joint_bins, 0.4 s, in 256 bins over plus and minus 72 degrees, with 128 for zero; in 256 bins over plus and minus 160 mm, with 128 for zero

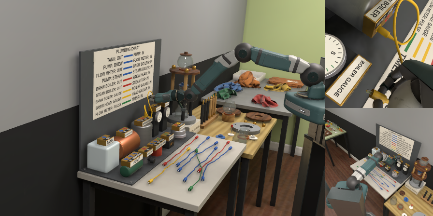R joints 32 71 70 -42 -84, 733 -456 228, 35 -92 -19, 94 35 -1, 0, tips 17 37 105, 18 58 108, 6 45 63. Torso joints 779. Base. Camera 1185 1619 777, -23 -93 -27, -97 22 6

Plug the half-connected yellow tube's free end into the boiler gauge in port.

129 135 122 117 136 0 128 128 128 128 128 128 128 128 128 128 128 128 128
